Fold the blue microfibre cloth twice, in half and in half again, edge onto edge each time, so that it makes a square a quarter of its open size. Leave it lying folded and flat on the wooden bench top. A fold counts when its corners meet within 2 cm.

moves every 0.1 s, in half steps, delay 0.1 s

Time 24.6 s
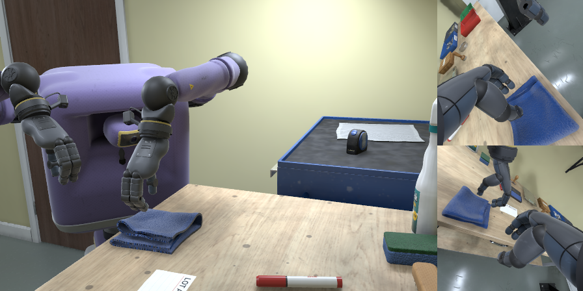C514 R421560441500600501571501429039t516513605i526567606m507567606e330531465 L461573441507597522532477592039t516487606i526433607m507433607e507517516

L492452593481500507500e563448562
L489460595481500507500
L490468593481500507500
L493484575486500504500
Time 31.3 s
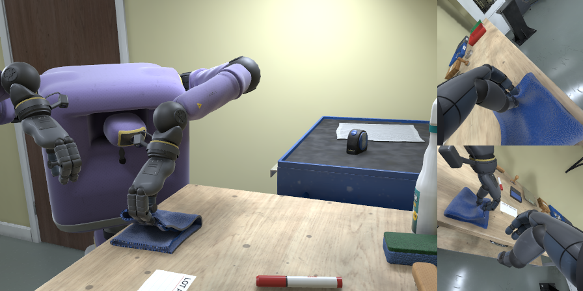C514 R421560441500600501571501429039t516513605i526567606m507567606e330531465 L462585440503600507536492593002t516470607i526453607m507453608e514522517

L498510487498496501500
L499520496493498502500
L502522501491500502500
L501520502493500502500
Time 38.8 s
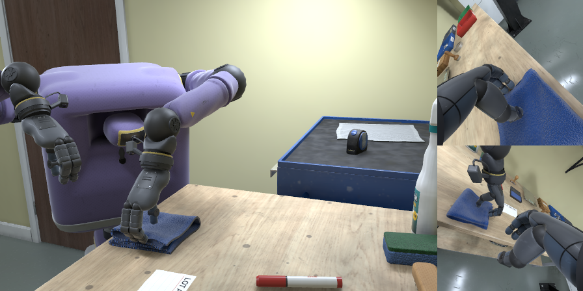C514 R421560441500600501571500429039t516513605i526567606m507567606e330531465 L461588436508598519535480591042t517488606i526431606m507431606e504526512

L501426517491500504500
L496420534489500503500e531448528
Re502502499 L495426559491498504500e539438538
L494436577493498504500
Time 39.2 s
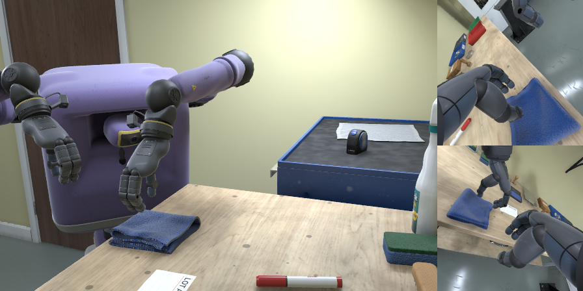C514 R421560441500600501571501429039t516513605i526567606m507567606e330532465 L460573441505599512535487593042t517488606i526431606m507431606e510518516

L494446586491498504500
L492456591491500504500
L493468590491500504500e535462550
L493478581491498504500e530468546
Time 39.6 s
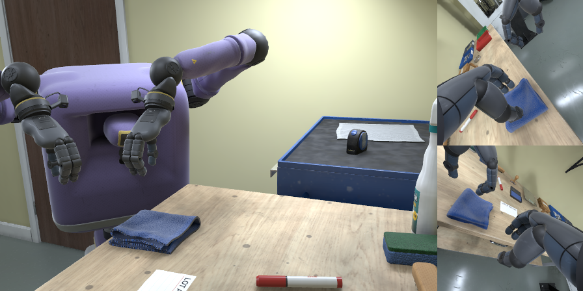C514 R421560441500600501571501429039t516513605i526567606m507567606e330532465 L459562459502600504535495594042t517488606i526431606m507431606e520505528

L495488561493500502500e522484531
L495494538498500501500e512494516
L499498518499500502500e505500506
hold
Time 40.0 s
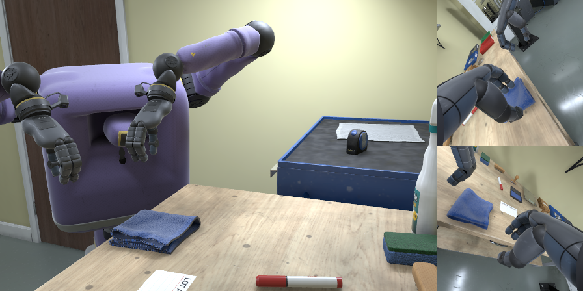C514 R421560441500600501571501429039t516513605i526567606m507567606e330532465 L458560471500600500534500594042t517488606i526431606m507431606e525500536

hold
hold
L499498504
hold
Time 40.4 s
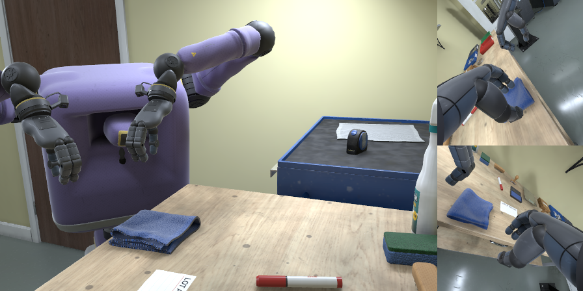C514 R421560441500600501571501429039t516513605i526567606m507567606e331531465 L458560471500600500534500594042t517488606i526431606m507431606e526500537

hold
hold
hold
hold
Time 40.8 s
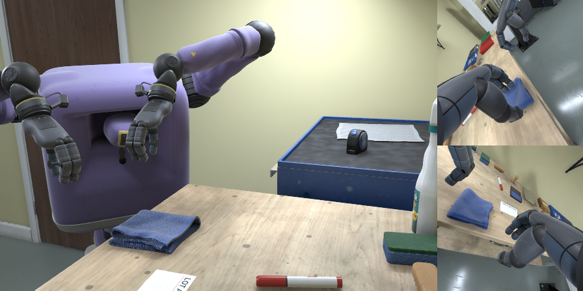C514 R421560441500600501571501429039t516513605i526567606m507567606e330531465 L458560471500600500534500594042t517488606i526431606m507431606e526500537

done
